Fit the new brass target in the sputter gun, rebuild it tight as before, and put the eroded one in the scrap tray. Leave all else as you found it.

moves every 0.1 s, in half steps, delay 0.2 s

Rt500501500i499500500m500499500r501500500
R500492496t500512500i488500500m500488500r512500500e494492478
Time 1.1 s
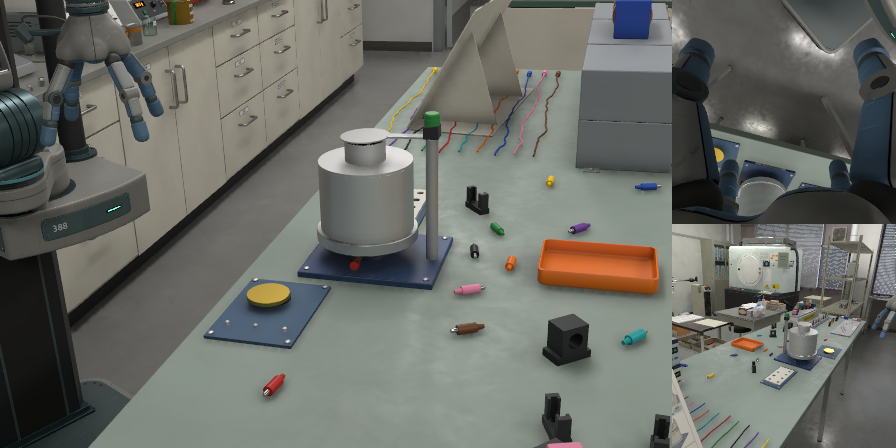C523 R410588562500600500568500573161t500407658i593500658m500593658r407500658e345532591

R500484496e489482450
R500482496t500511499i489500499m500489499r511500499e484484450
R500484500t500511499i490500499m500490499r510500499e482492471
R501488507t500512500i489500500m500489500r511500500e484496491
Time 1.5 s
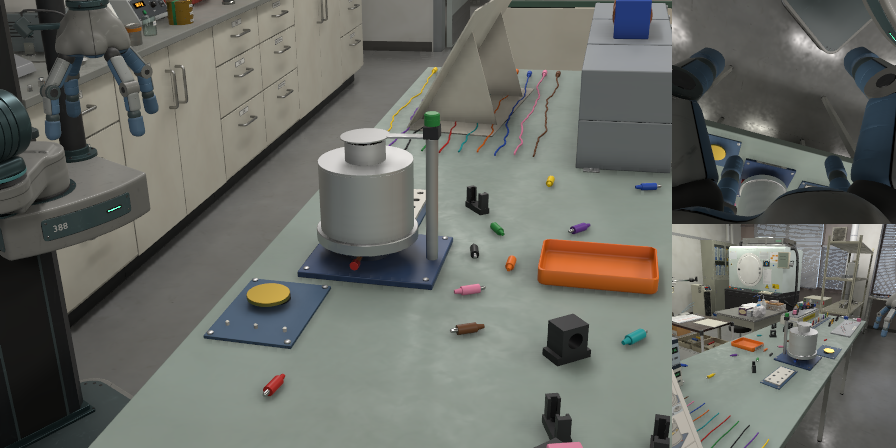C523 R410586561500600500568500573146t500418658i583500658m500583658r417500658e344530586

R498494508t500512500i488500500m500488500r512500500
Rt500513500i488500500m500488500r512500500
Rt500512500i488500500m500488500r512500500
Rt500512500i488500500m500488500r512500500
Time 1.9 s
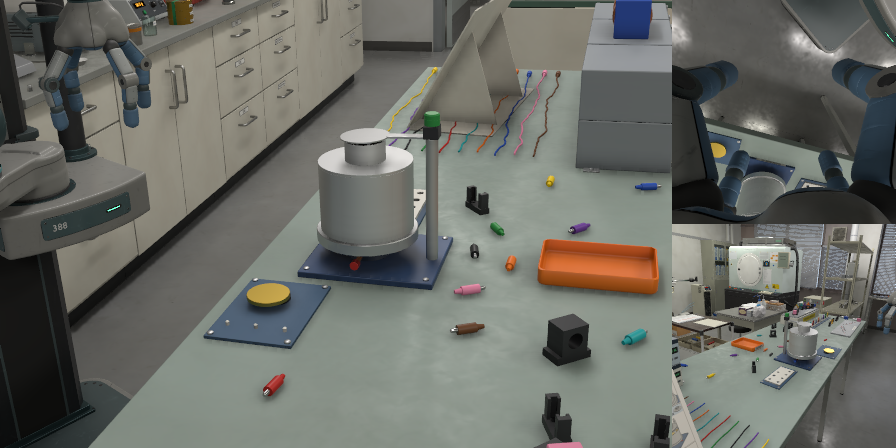C523 R410584562500600500568500573118t500433657i570500658m500570658r430500658e341529583

Rt500512500i488500500m500488500r512500500
R500490500t500512500i488500500m500488500r512500500e501490498
R500474500t500512500i488500500m500488500r512500500e501474498
R500458500t500512500i488500500m500488500r512500500e501460498
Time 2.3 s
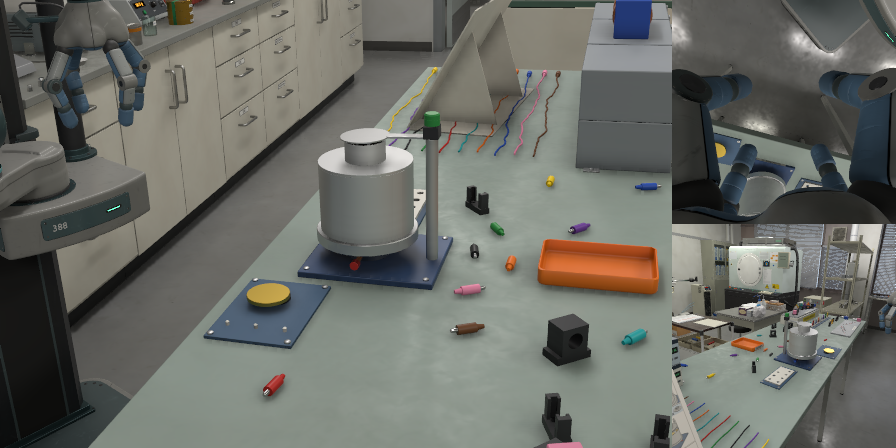C523 R410584562500600500568500573088t500448657i556500658m500556658r444500658e341529583

R500452500t500512500i488500500m500488500r512500500e501456498
R500456500t500512500i487500500m500487500r513500500e501456498
R500466500t500511500i487500500m500487500r513500500e500460500
R500482500t500505500i488500500m500488500r512500500e500474500
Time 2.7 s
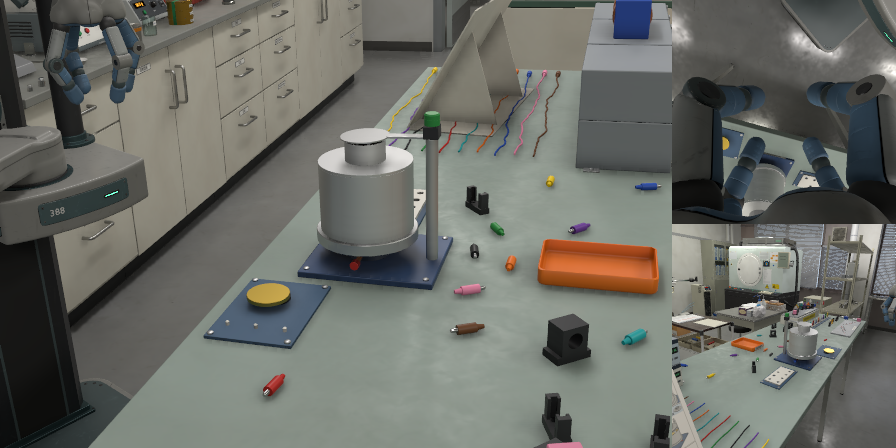C523 R410574562500600500568500573059t500464658i541500658m500541658r459500658e341522583

R500494500t500503500i494500500m500494500r506500500
Rt500502499i498500499m500498499r502500499
Rt500507497i491500496m500491496r509500496
Rt500502500i497500499m500497499r503500499
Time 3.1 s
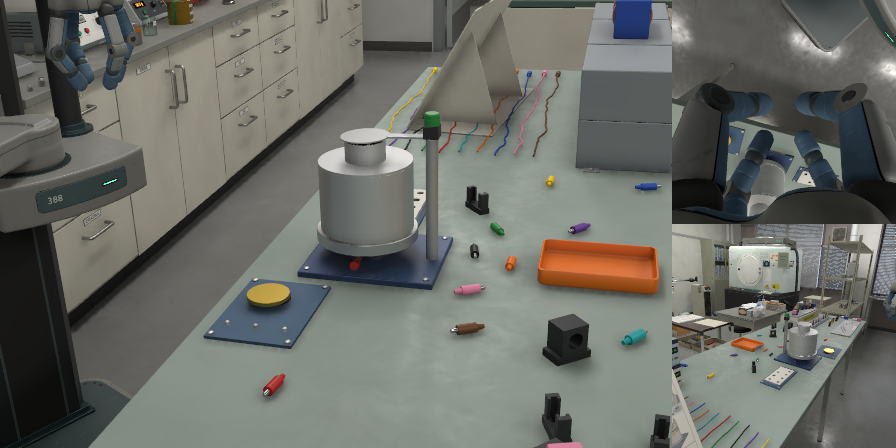C523 R410571562500600500568500573039t500472657i529500658m500529658r471500658e341516583

Rt500504499i491500497m500491497r509500497
Rt500507497i486500495m500486495r514500495 B504500502
Rt500497501i503500502m500503502r497500502 B512500507
B523500514
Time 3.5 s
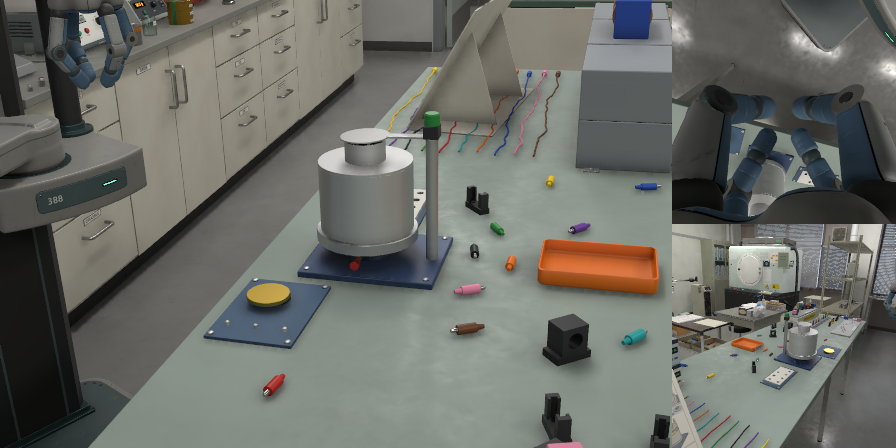C523 R410571562500600500568500573027t500477656i522500655m500522655r478500655e341516583

Ri510500504m500510504r490500504 B534501521
B544501526
B551501529
B557502532
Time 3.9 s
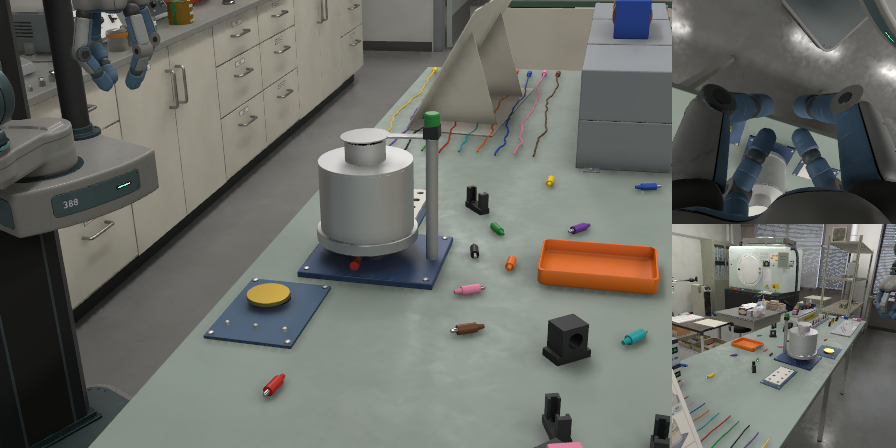C523 R422571558500600500564500577034t500473657i526500657m500526657r474500657e350516576

R502500501 B561502536
B564502536
B564502536
B562502536
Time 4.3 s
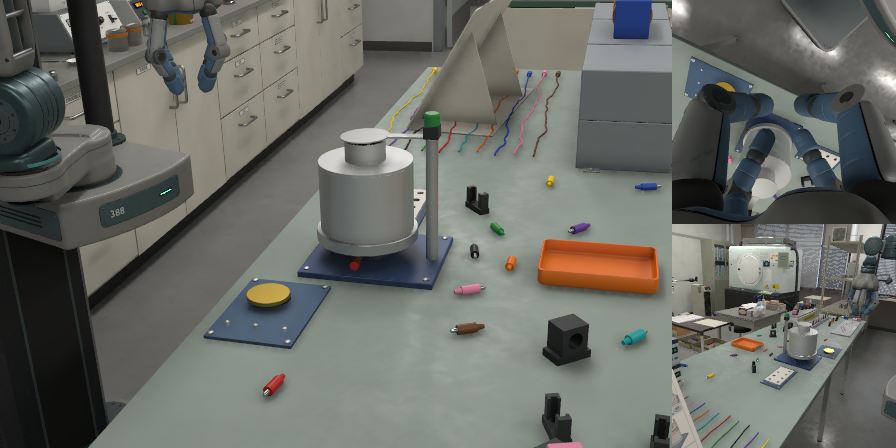C523 R450571550500600500556500583035t500473657i527500657m500527657r473500657e375516561

B558502533
B552502529
B545501525
B536501519
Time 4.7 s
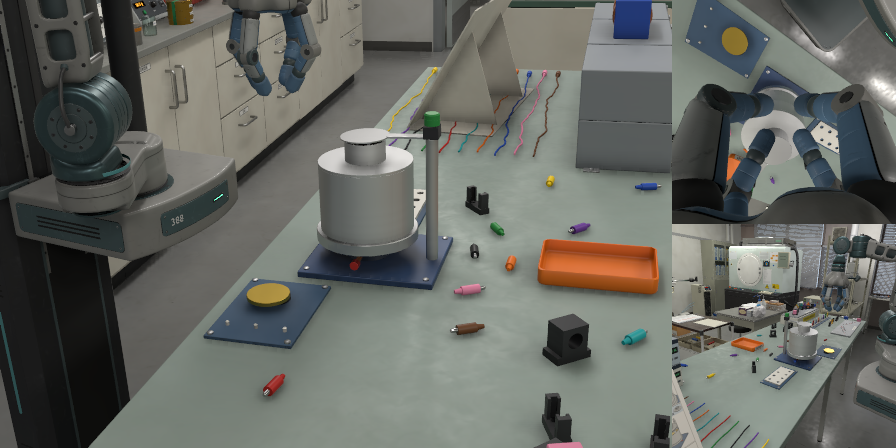C523 R479571545500600500546500589035t500473657i527500657m500527657r473500657e405516547

B526501515
R497500500 B515501509
hold
hold
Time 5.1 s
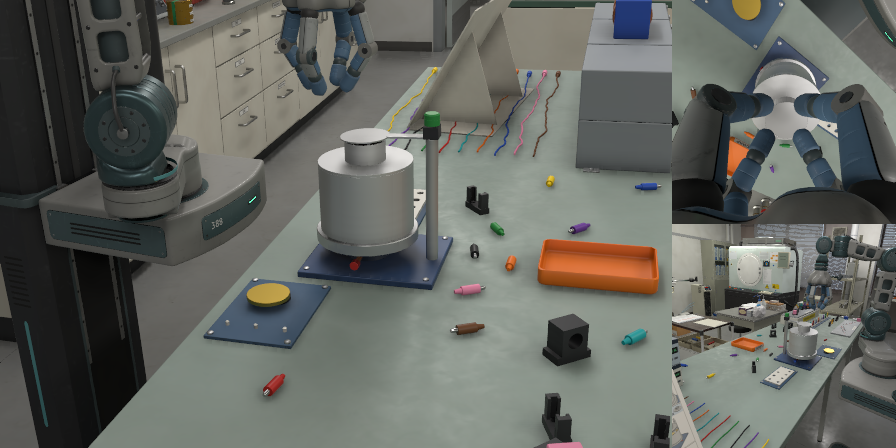C523 R495571543500600500541500591035t500473657i527500657m500527657r473500657e423516541

R497498500
hold
hold
hold
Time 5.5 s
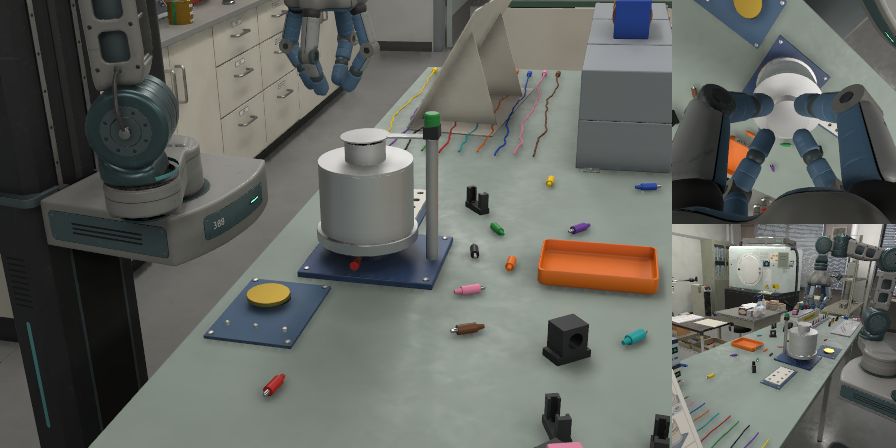C523 R495571543500600500541500591035t500473657i527500657m500527657r473500657e424516540

R517498501500498500500 B500500500
R535496500500496500500
R561496501500492500500
R579494501500490500500
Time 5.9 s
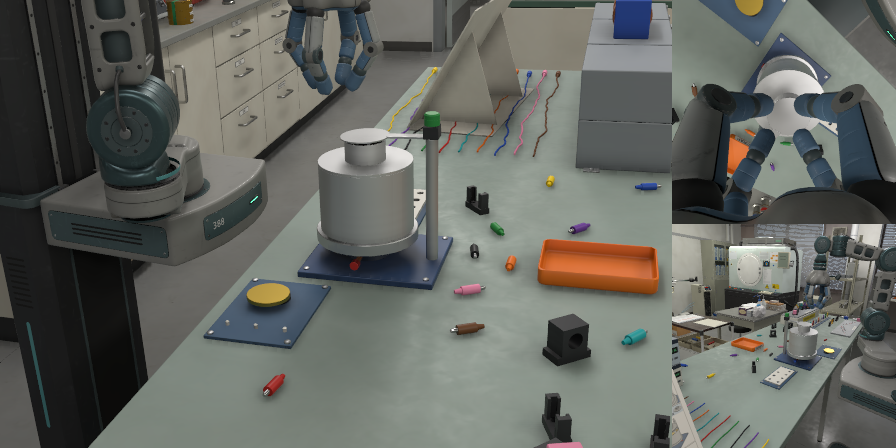C523 R498571543500600500540500592035t500473657i527500657m500527657r473500657e425516540

R591492501500490500500
R593492501500490500500
R588494501499488499500
R582498501500490497500
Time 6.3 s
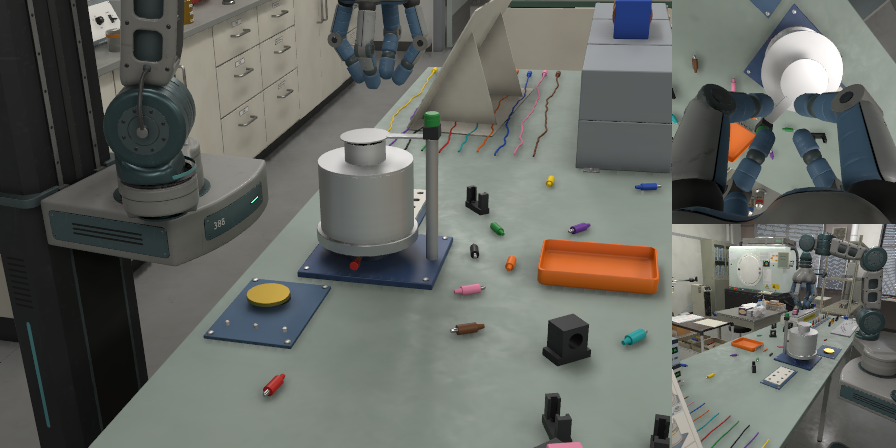C523 R515569543499600500534500594035t500473657i527500657m500527657r473500657e442517541

R558508498500494497500
R533516500499496499500
R513512499
hold
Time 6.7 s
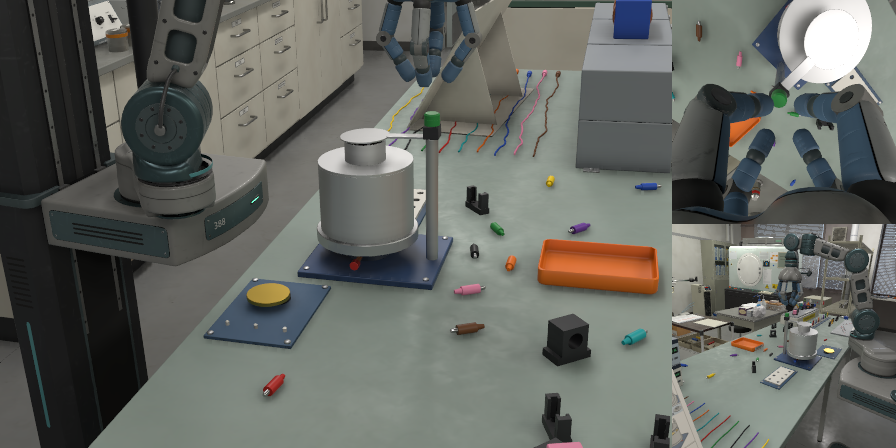C523 R530570543500600500528500596035t500473657i527500657m500527657r473500657e459520543

hold
hold
E501502
E506518
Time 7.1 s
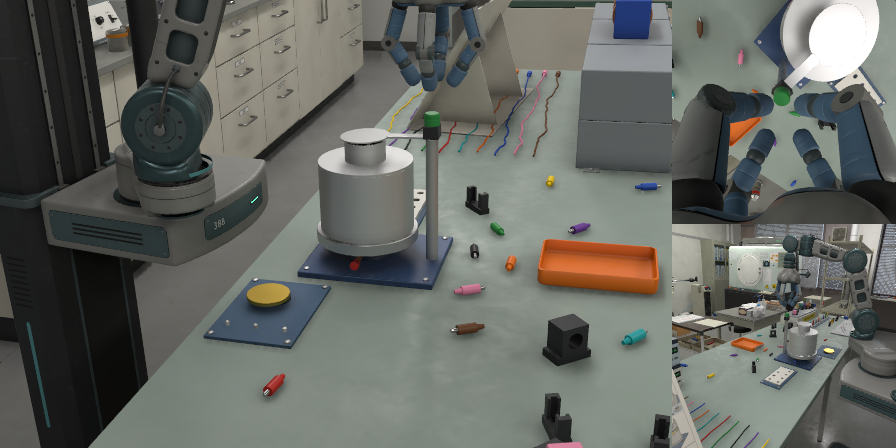C523 R531571543500600500527500596035t500473657i527500657m500527657r473500657e460520543

E515543
E522563
E523564
E516545
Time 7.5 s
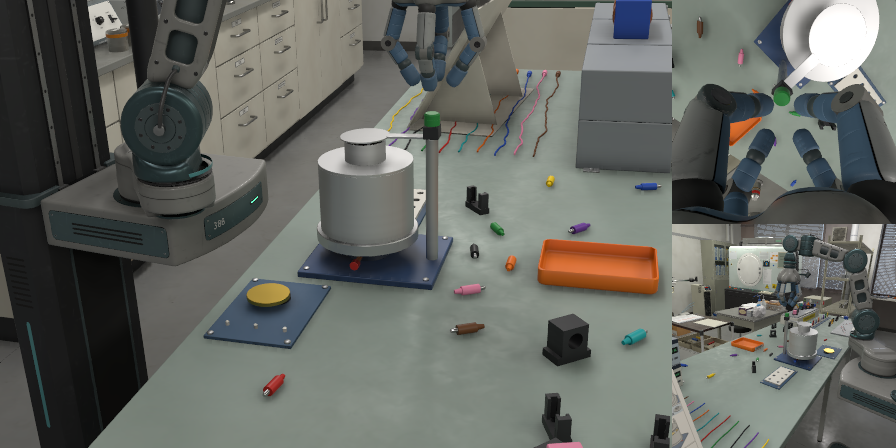C523 R531571543500600500527500596035t500473657i527500657m500527657r473500657e460520543

hold
hold
hold
hold
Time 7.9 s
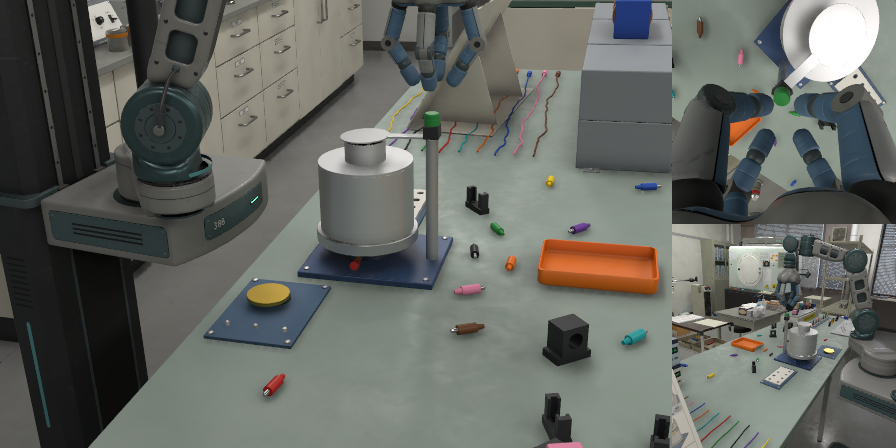C523 R531571543500600500527500596035t500473657i527500657m500527657r473500657e460520543

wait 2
R496512498
R494528495500502500500
R495542494
R498550497
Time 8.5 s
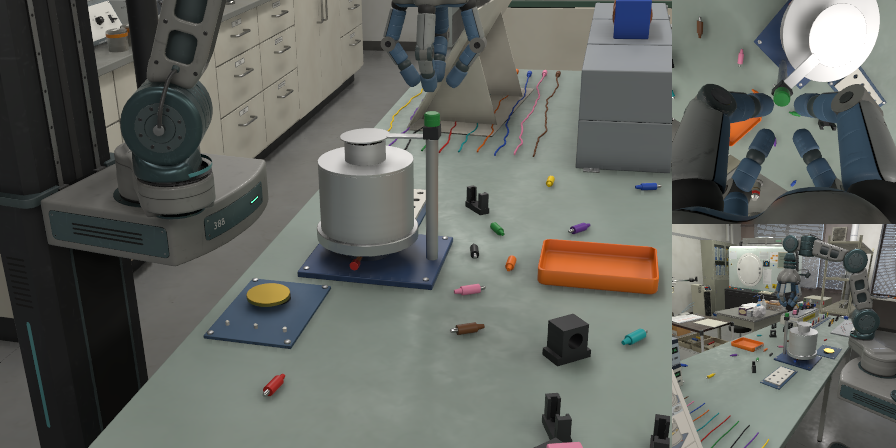C523 R530572543500600500527500596035t500473657i527500657m500527657r473500657e459520543

R499546498
R500532500
R500516500
hold
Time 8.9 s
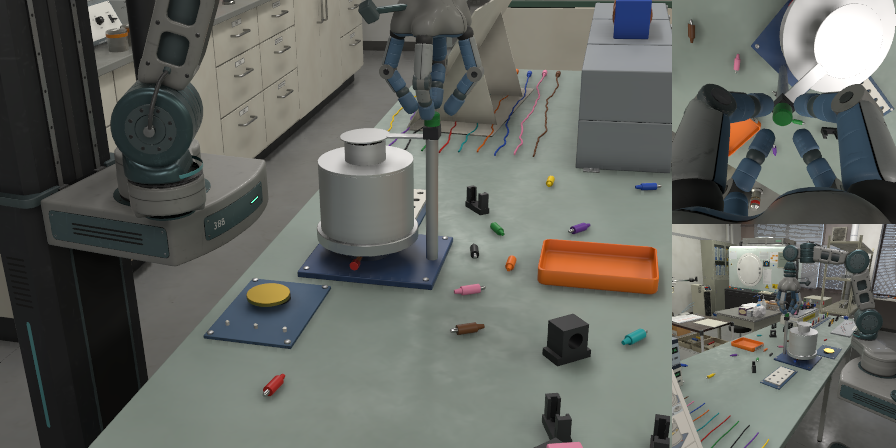C523 R530582542500600500528500596035t500473657i527500657m500527657r473500657e458521542

hold
Rt500506500i494500500m500494500r506500500
R500500500t500512500i488500500m500488500r512500500
Rt500511500
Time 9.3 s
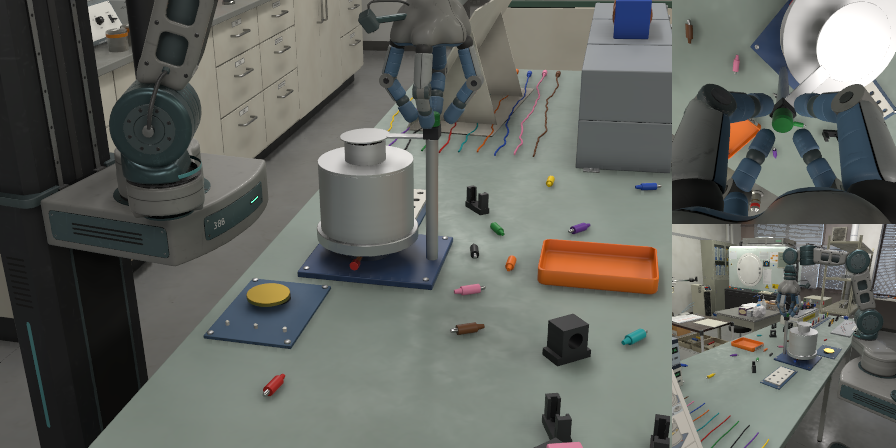C523 R530584542500600500528500596035t500473657i527500657m500527657r473500657e458521542

Rt500509496i485500493m500485493r515500493
Rt500519487i471500480m500470480r532500479
Rt500525482i464500472m500463471r539500470
Rt500521487i470500479m500468478r534500476
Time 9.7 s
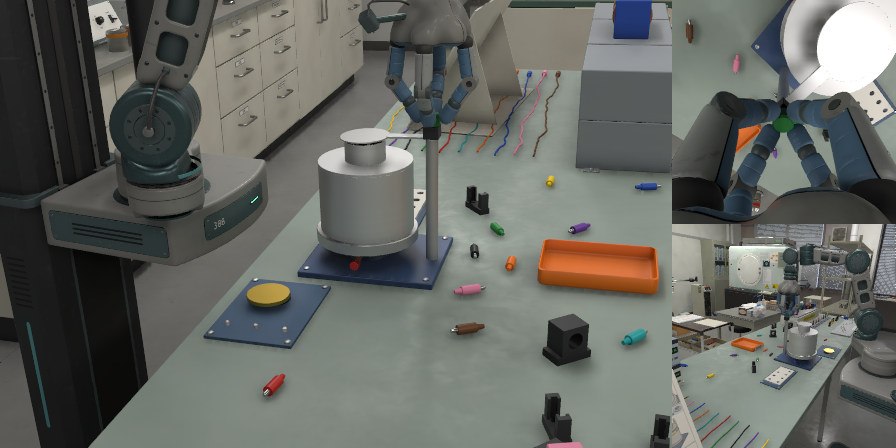C523 R530584542500600500528500596017t500482657i517500657m500518657r481500658e458521542

Rt500523485i467500475m500466474r537500472
Ri466500474m500465473r538500471
Rt500524485
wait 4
R500494500
hold
Rt500525483i464500472m499463470r541500467
Rt500528480i460500466m499459464r545500461
Rt500531477i457500460m499455459r548500455
R500488500t500533476i455500458m499454456r549500452
R500480500m499454456
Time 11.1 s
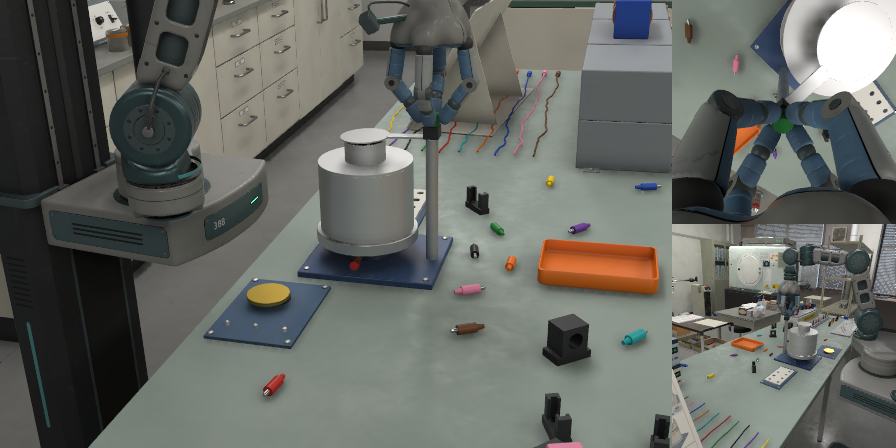C523 R530584542500600500528500596015t500483656i516500656m500516656r482500657e458521542

R498472501t500531478i458499462m499456460r548499456
R500466503t500526483i463499470m499461468r543499464
R507472522t500523486i467499476m499465474r539499470
R519488560i467499476m499465474
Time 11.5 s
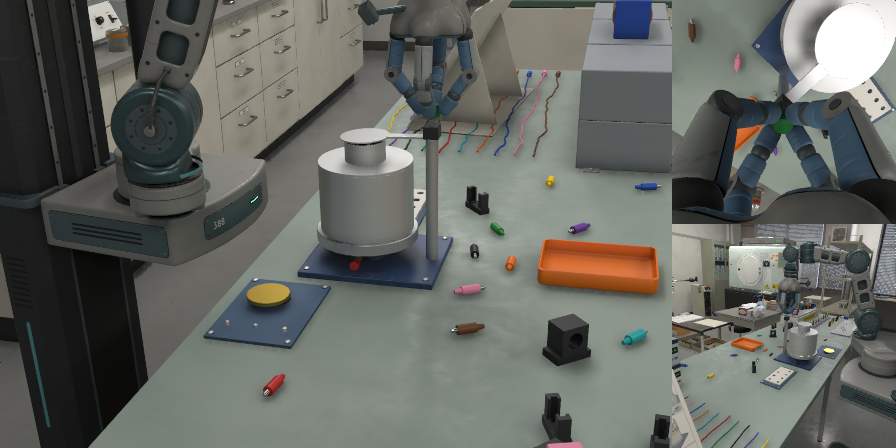C523 R530580542500600500528500596014t500483655i515500655m500516656r482500657e458520542

R527512587i467499475m499465473r539499469
R527534591i467499476m498465473r539499469
R521548576i467499476m498465473r539499469
R518552559t500526482i463499470m498461467r543499463
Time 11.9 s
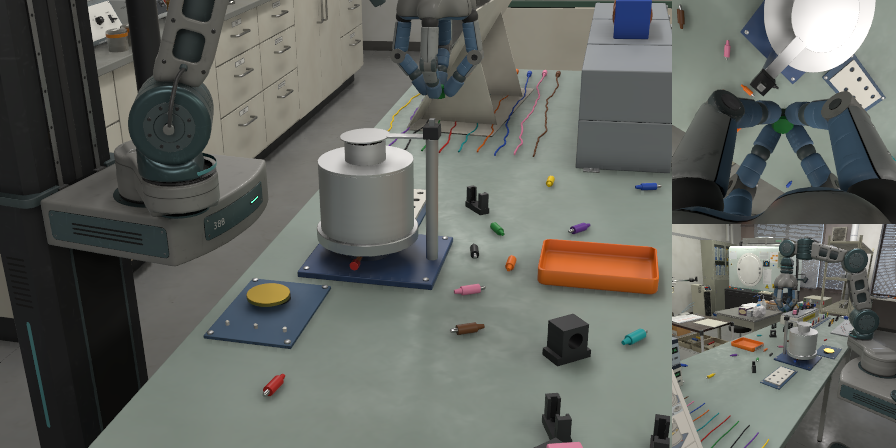C523 R533577553500600500528500596015t500483656i515500656m500516656r482500657e462520547

R515560548t500529479i459499465m499457462r547499457
R513570545t500532476i456499459m499454456r550499451
R511576539i456499459m499454456r550499451
R510578530i456499459m498454456r550499451
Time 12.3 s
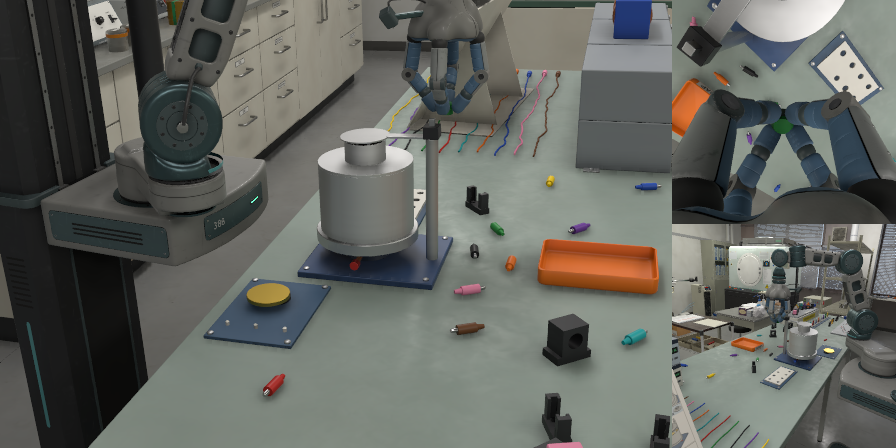C523 R537589567500600499528501596015t500483655i515500655m500516656r482500657e467522551

R507584522i456499460m498454457r549499452
R503596515i456499460m498454457r549499452
R503606508i456499460m498454457r550499451
R502608503t499532477i456499460m498454457r550499451
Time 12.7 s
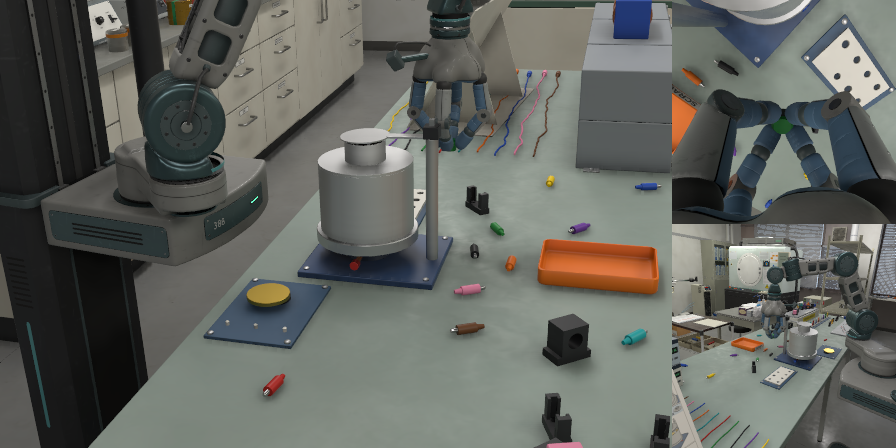C523 R540606574500600499528501596014t500483655i515500655m500516656r482500657e473525554

R501598502t499532477i456499460m498454457r550499451
R500578500t499532477i456499460m498454457r549499451
R499556498t499532477i456499460m498454457r550499451
R499534498t499532477i456499460m498454456r550499450
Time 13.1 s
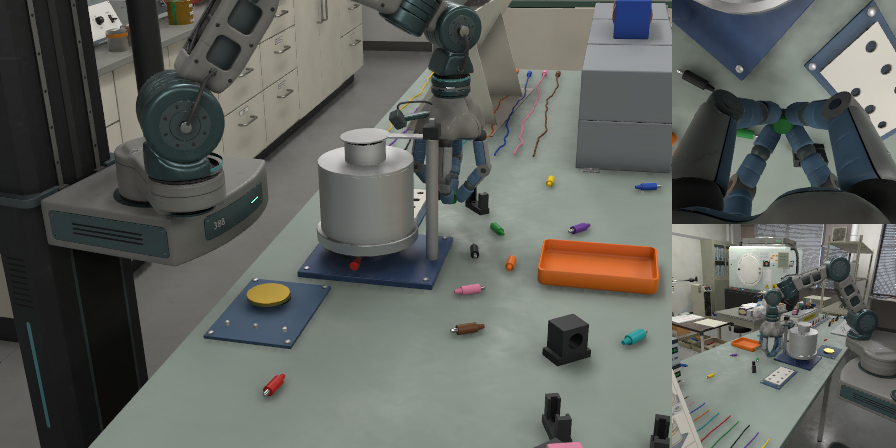C523 R540629576499600500528501596014t500483655i515500655m500516656r482500657e480530557

R499516498t500517490i474499483m499473482r531499480
R499508498t500501500i499500500m500500501r499500500
R499502498t500498500i502500500m500502500r498500500
Rt500496500i504500500m500504500r496500500
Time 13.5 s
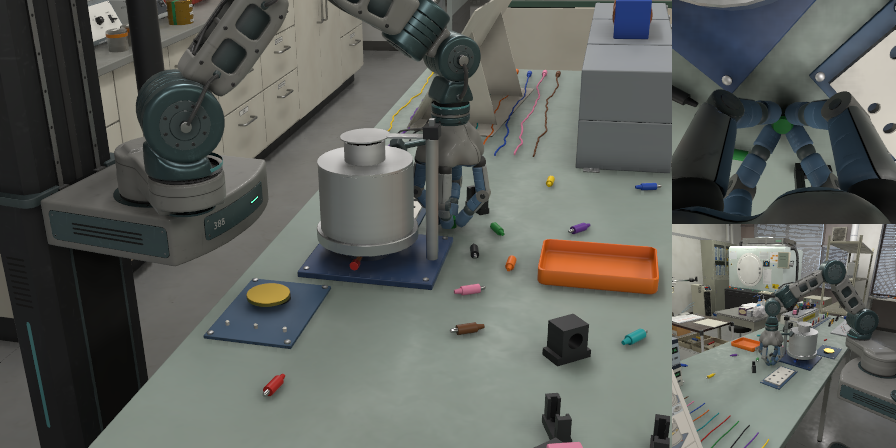C523 R540637576500600499528501596015t500483655i515500656m500516656r482500657e483533558

Rt500494500i507500500m500507499r495500499
Rt500492501i509500501m500508500r494500500
Rt500496501i507500501r496500500
Rt500498501m500503501
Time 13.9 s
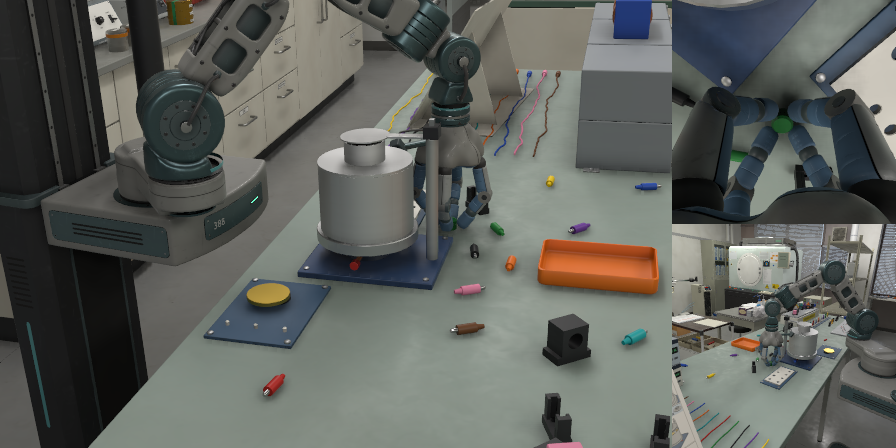C523 R540638575499600499528501596024t500478656i520500656m500521657r477500657e483533558

hold
hold
R500478500m500501500
R500452500i501500500
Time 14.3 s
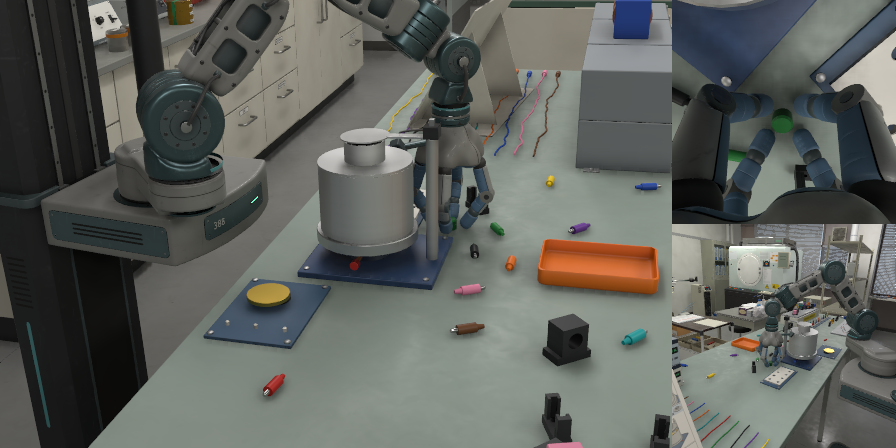C523 R540638575499600499528501596035t500473657i527500657m500527657r473500657e483533558

R500424500
R500406500
R499394498
R498392494t500499500
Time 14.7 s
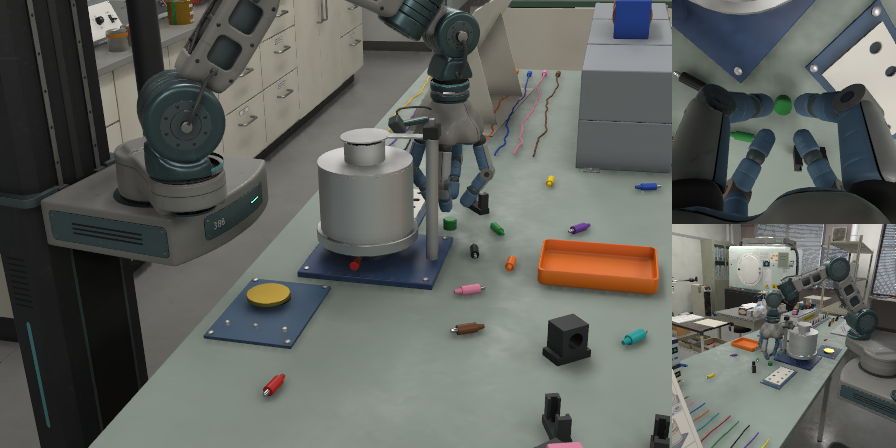C523 R540626575500600500528500596036t500473657i527500657m500528657r473500657e479529556

R496398488
R493406480
R493418473
R493428470
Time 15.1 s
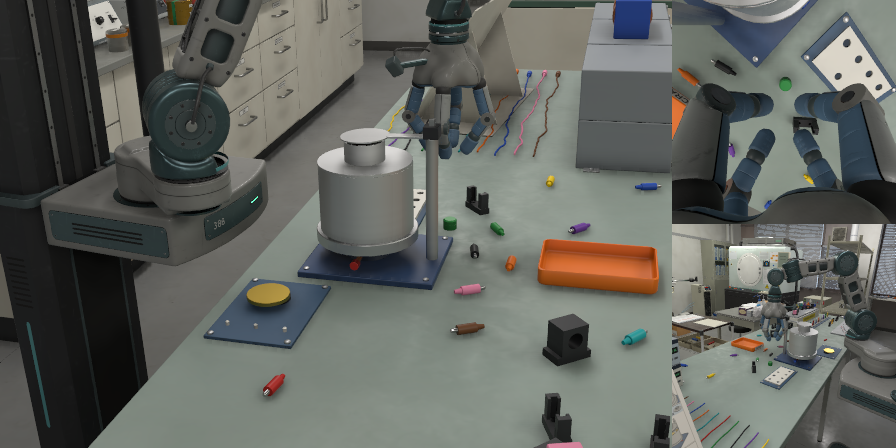C523 R539603574501600500528500596037t500472657i528500657m500528657r473500657e472523554

R491430464
R485430456
R483438446
R481452437
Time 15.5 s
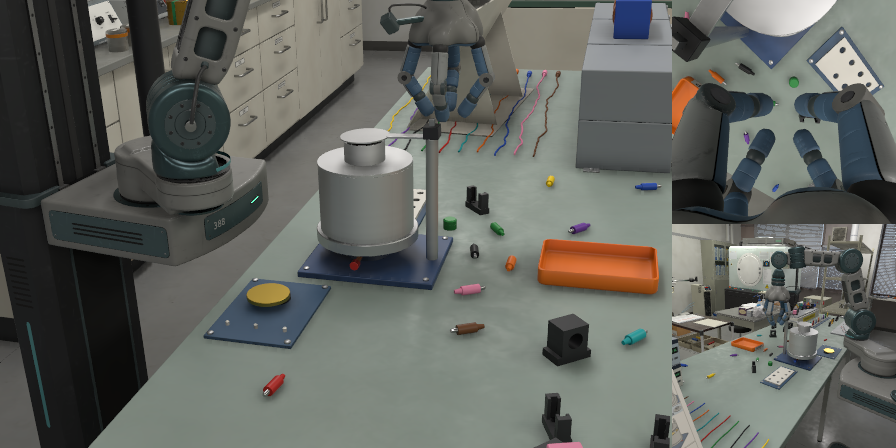C523 R537587566500600500528500596037t500472657i528500657m500528657r473500657e467521551

R478472422
R473488413
R476498426
R485504449
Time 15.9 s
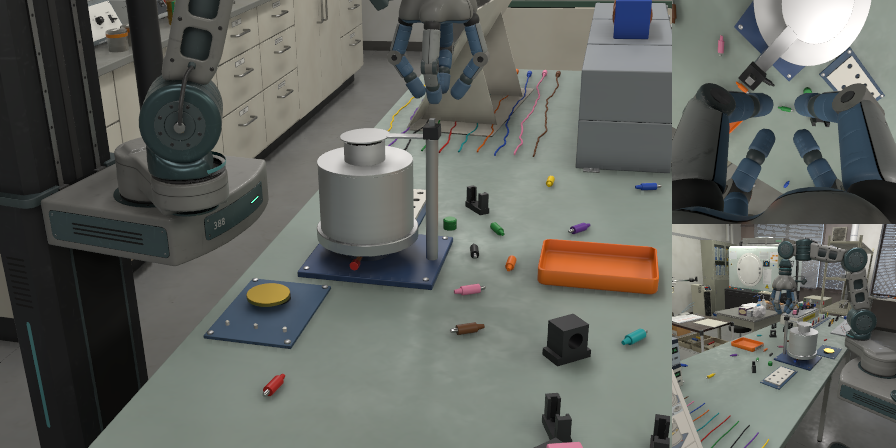C523 R533578551500600500528500596037t500472657i528500657m500528657r473500657e462519547

R494506475
R497504492
hold
hold
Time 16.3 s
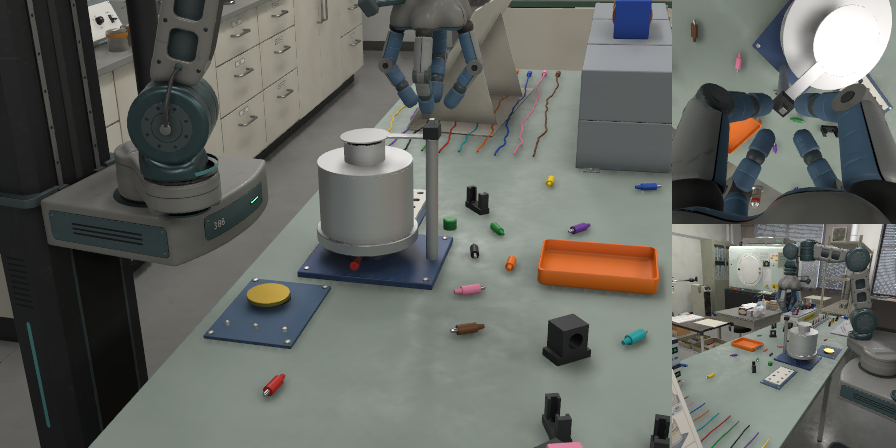C523 R530579542500600500528500596037t500472657i528500657m500528657r473500657e458519544

hold
hold
hold
R501502502
hold
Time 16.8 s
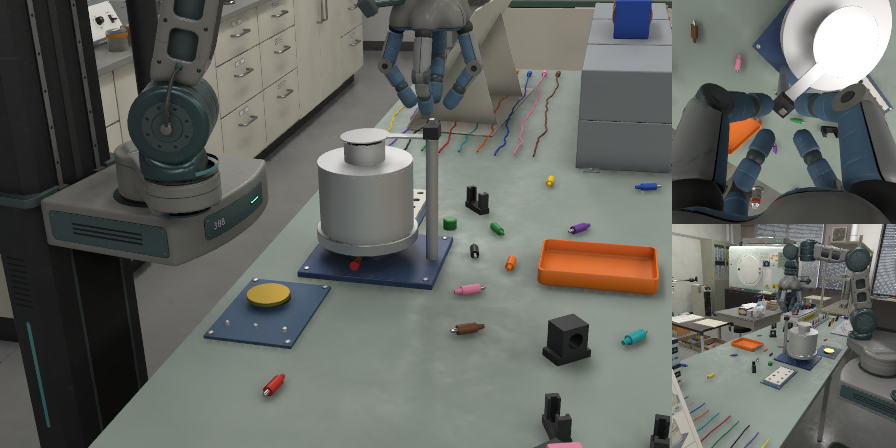C523 R529579542500600500528500596037t500472657i528500657m500528657r473500657e458519544

hold
hold
R502518499
R502536499500498500500
R499542498
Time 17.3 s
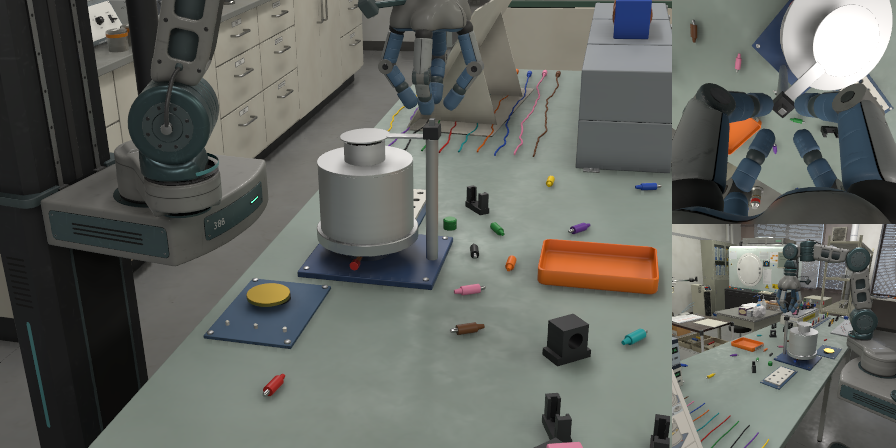C523 R530579542500600500528500596037t500472657i528500657m500528657r473500657e458519544

R500538500e498508491
R500522500
hold
R500500500
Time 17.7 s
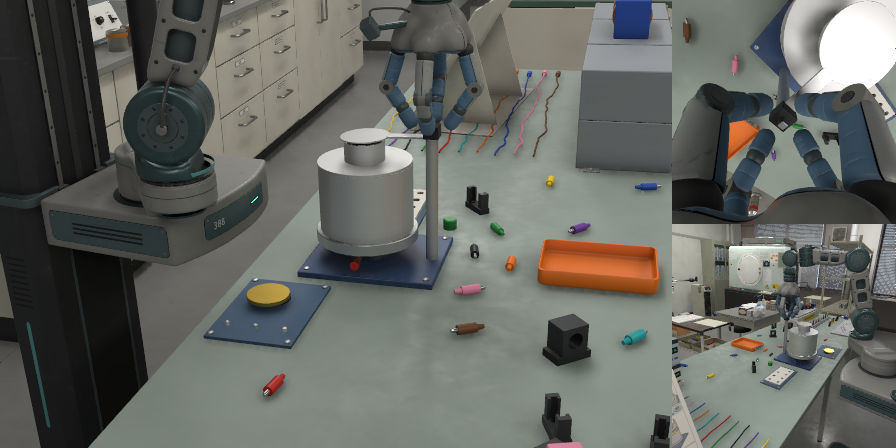C523 R530587542500600499527501596037t500472657i528500657m500528657r473500657e458520543

Rt500505500i495500500m500495500r505500500
Rt500511500i489500500m500489500r511500500
Rt500511500i489500500m500489500r511500500
Rt500501499i497500499m500497499r503500499
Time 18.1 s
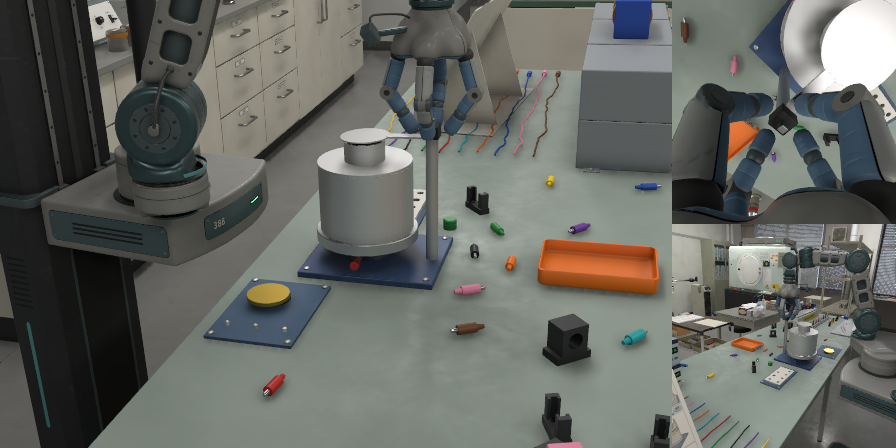C523 R530588542500600500527500596035t500473657i527500657m500527657r474500657e458520542

Rt500504497i492500496m500492496r509500495
Rt500508495i487500493m500486492r515500492
Rt500509496i486500493m500486493
Rr514500493
